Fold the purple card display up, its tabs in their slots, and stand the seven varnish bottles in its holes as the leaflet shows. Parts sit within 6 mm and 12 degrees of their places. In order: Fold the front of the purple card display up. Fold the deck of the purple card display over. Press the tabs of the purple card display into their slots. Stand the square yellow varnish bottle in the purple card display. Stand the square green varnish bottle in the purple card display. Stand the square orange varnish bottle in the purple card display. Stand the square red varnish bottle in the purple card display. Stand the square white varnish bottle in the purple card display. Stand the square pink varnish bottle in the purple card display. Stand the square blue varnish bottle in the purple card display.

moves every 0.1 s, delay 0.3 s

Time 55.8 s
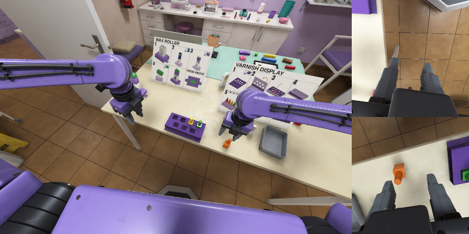C554 R558626314499600500410499544050e621548264 L460604321500600499450499414036e392529277 E507555

R520525505
R524530506
R523529506
R519524504501500499500
R512514503
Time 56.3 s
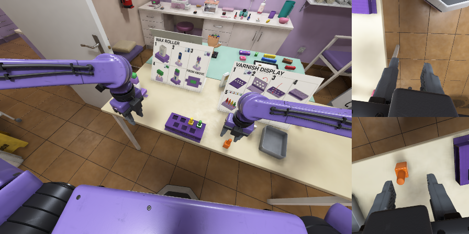C554 R563633316499600500410499544050e624552264 L460604321500600499450500414036e392529277 E507555

hold
hold
R500500500
hold
hold
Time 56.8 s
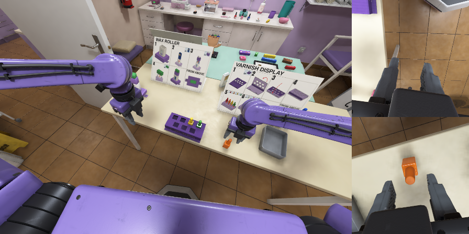C554 R568640317500600500410500544050e625555263 L460604321500600499450499414036e392529277 E507555

R499509499500501500500
R499519498500502500500
R499528498e499511508
R500531498500502500500e499513509
R500528498
R500522499
R500513500
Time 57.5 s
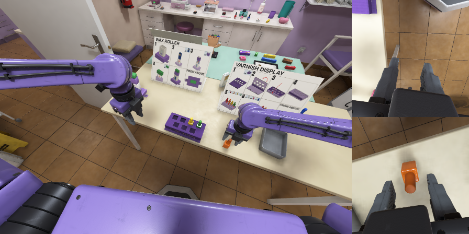C554 R568646316500600500411500546050e625556264 L460604321500600499450499414036e392529277 E507555

R500506500500500500468
hold
hold
hold
R500497500
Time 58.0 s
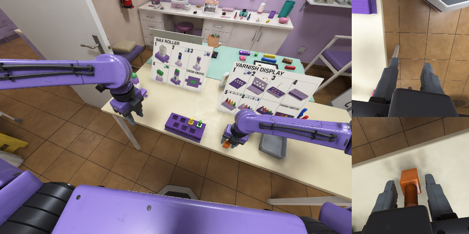C554 R568654316500600500412500547030e624560267 L460604321500600499450499414036e392529277 E507555

R500486500500501500500
R498473500500503500500
R489465502500510500500
R477465503500519500500
R460471507500526500500e476475524
R445478510500530500500e464473536
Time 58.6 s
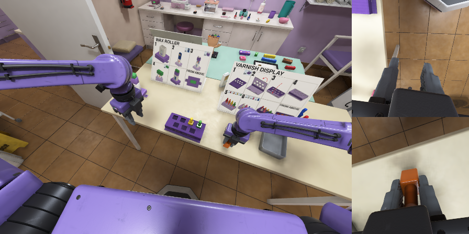C554 R568650316500600500412500548027e624558266 L460604321500600499450499414036e392529277 E507555

R436482514500532500500e453473543
R433484517500533500500e446474542
R435484523500534501500
R439483530500535501500
R444483540501535501500
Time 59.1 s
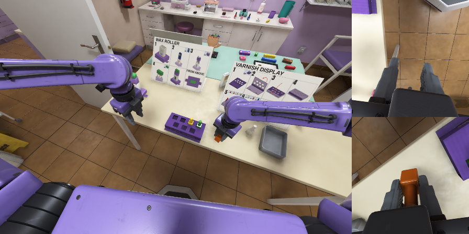C554 R551638319501600500435500576027e613547276 L460604321500600499450499414036e392529277 E507555

R449484547501535501500e442494526
R454487553501535501500e444503524
R459493555501535501500e445510522
R466510550501535501500e449518521
R474526541501534500500e455525519
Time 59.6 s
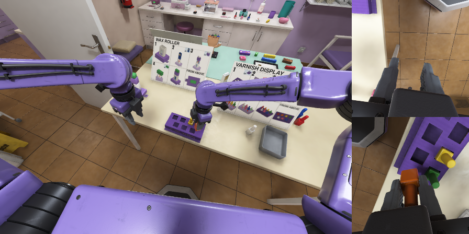C554 R524630335501600499486501599027e583540292 L460604321500600500450499414036e392529277 E507555

R484537527501527500500
R492537516501520500500
R498525507
R501513503
hold
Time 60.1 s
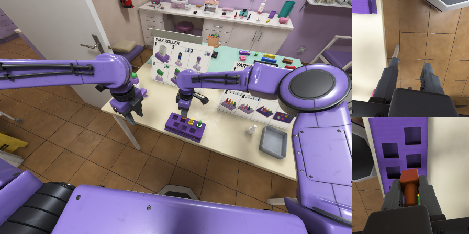C554 R511636351501600499530501595027e567547299 L460604321500600500450499414036e392529277 E507555

R501501500501501500500
hold
hold
hold
R500505500
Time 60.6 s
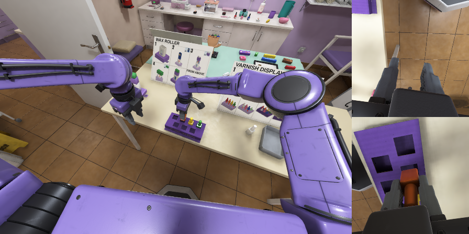C554 R511643353500600500539500592027e564550300 L460604321500600499450499414036e392529277 E507555

R499511500499499501500
R499518500
R499521501
R500521500
R500518500
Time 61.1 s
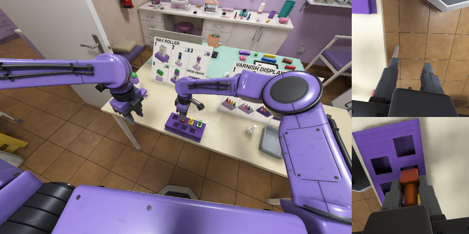C554 R510645353500600500539500592027e564551301 L460604321500600499450499414036e392529277 E507555

R500512500
R500506500501500500510
R500502500501500500509
R500498499 L500498500500498500500
R500487500 L500490500500491500500e498501499
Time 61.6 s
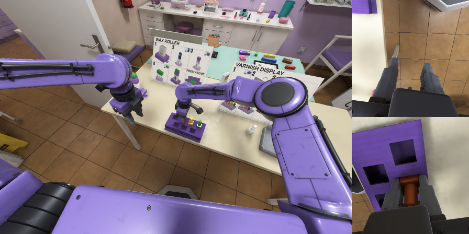C554 R510652354499600499539501592030e563556302 L460604321500600499450499414036e392529277 E507555

R500472500 L500479500500481500500e496503498
R501455500500501500500 L500464500500469500500e494504497
R504445497499501500514 L500452500500461500500e495502496
R515444494 L500445499500458500500e498499496
R528452489499502500500 L501445499500460500500e501496496
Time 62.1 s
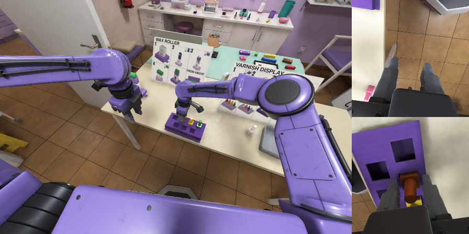C554 R510647353499600500539500592036e563553301 L460599321500600499462499408036e391530276 E507555

R544468484e541473480 L501452499500467500500e503495497
R555482480500502500500e549479478 L501462500500476501500e504495498
R562493477499502500500e553485476 L501477500500486501500e504496500
R565498476499502499500e553488473 L501489500
R566500475499502499500e551491470
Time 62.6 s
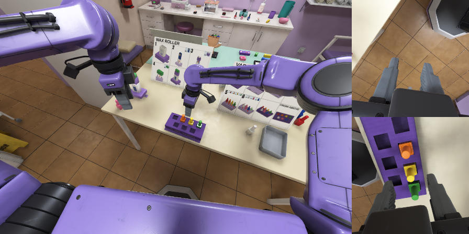C554 R521628350499600500541500591050e573540295 L460578321501600500517500401036e391530275 E507555

R565501475e550495467
R565500475499502500500e549498464 L499500500500500500500
R565500475499502500500e547502462
R565500475499502500500e545505460
R565501475e543509458
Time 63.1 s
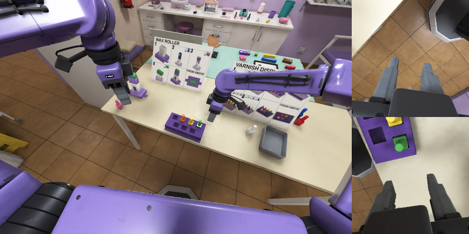C554 R548626340499600501543500590050e595535283 L460574321500600500525500403036e391528275 E507555

R565501475499502499500e541512456
R566501476499502499500
R566501476499502499500
R565501476
R565501475499502499500e530530451
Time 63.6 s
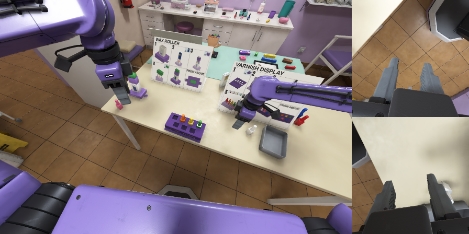C554 R576626330499600500546500589050e615537266 L460574321500600500525500403036e391529275 E507555

R565501475e528538450
R564501476499502499500e527555451
R561501477e522571456
R553502480
R543502484499501499500
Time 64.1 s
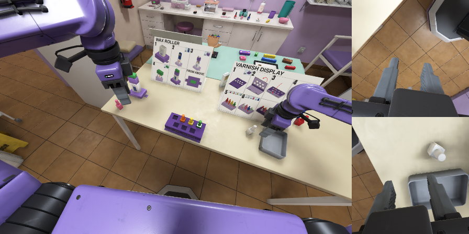C554 R604626320499600500548500588050e629548245 L460574321500600500525500403036e391529275 E507555

R527502490499501499500
hold
R504501497
hold
hold
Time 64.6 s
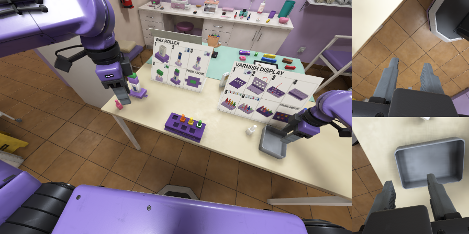C554 R622626313499600500550500587050e635575231 L460574321500600500525500403036e391529275 E507555

hold
B500500497
B500500487
B500500472
R501500499 L502500500 B500500457
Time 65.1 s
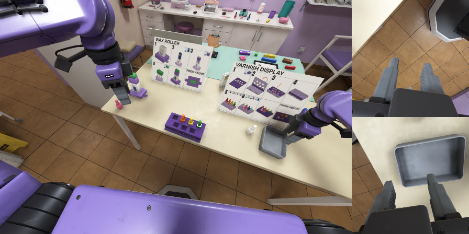C554 R623626313500600500550500587050e635576230 L460574321500600500525500403036e391529275 E507555

B500500445
R502500499 B500500436
R501500499 B500500430
B500500427
B500500427
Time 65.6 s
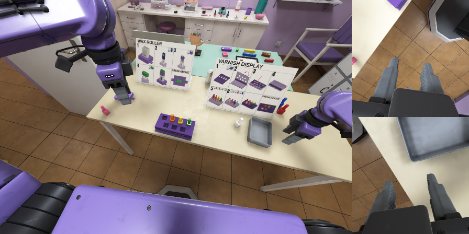C554 R623626313500600499550501587050e635577233 L460574321500600500525500403036e390528272 E507555

B500500431
B500500438
B500500447
B500500459
B500500473
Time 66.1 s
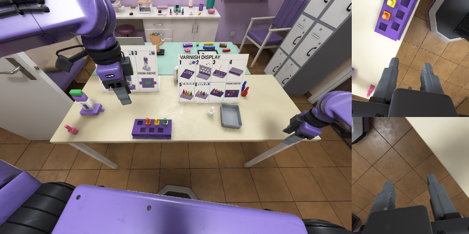C554 R623626312500600500550501587050e635577233 L460574322500600500525500403036e390528272 E507555

R499499501 B500500488
R498499502 L498500500 B503500503
B509500518
B517500534
R499501503 L498501503 B524501548
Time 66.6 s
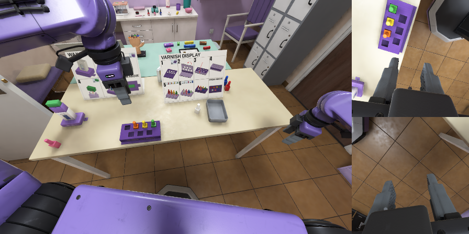C554 R623626313500600500550500587050e635577230 L460574322500600500525500403036e391528275 E507555

B530502560
R499501503 B535502567
L498500500 B538502570
L499500499500499500500 B538503572
R499500500 B537503572
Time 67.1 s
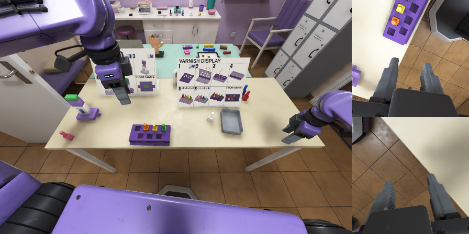C554 R623626313500600500550500587050e635576225 L460574321500600500525500403036e392529275 E507555

L499500499 B535502566
B530502556
B524501547
R500499498 B518501533
L501499498 B510501519
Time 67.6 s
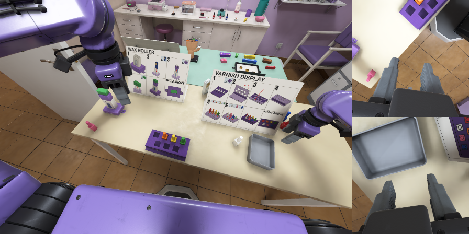C555 R623626313500600499550501587050e635575226 L460574321500600500526500403036e392528274 E507555

R501499497
L502499498500501500500
hold
hold
R500500501
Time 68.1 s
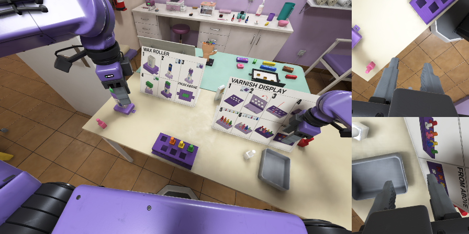C555 R623626313500600499550501587050e635575230 L460574321500600500526500403036e391528274 E507555

hold
hold
hold
B500500500 E494499
E475494
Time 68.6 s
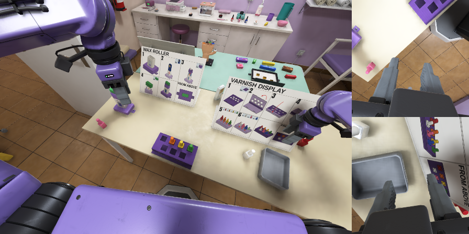C554 R623626313500600499550501587050e635576230 L460574321500600500525500403036e391528274 E507555

E446487
E412480
E383473
E362468
E352466
